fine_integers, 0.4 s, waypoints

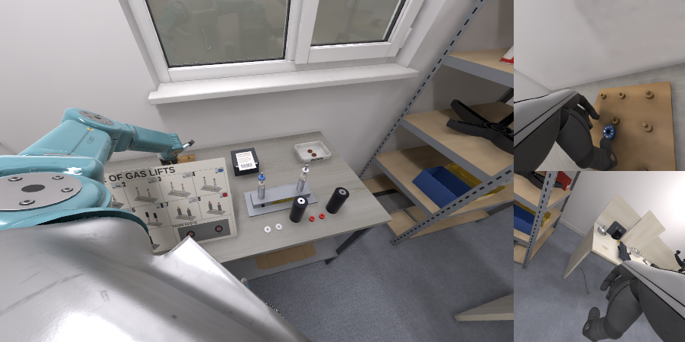R 504 -379 280, 0 0 -100, 41 -91 0, 22, tips 16 21 106, 17 72 108, 6 44 74. L 343 708 29, -1 0 -100, 16 -99 0, 25, tips 17 -19 107, 17 -74 108, 6 -43 74. Base. Head 36 48. Camera 123 46 638, 54 39 -74, 59 -81 0
50356,-37886,28048,-30722,-6562,-12,2204,1626,2095,10629,1685,7242,10777,641,4356,7418,34337,70842,2902,31274,2517,-99,2502,1674,-1877,10692,1661,-7409,10782,640,-4348,7392,0,0,0,6267,8365

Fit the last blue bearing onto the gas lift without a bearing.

50350,-37892,28051,-30724,-6564,-11,2208,1620,2090,10628,1688,7249,10772,643,4357,7431,34324,70867,2347,31298,2518,-80,2022,1674,-2377,10691,1661,-6909,10782,641,-4349,7404,8,4,-2,6257,8357
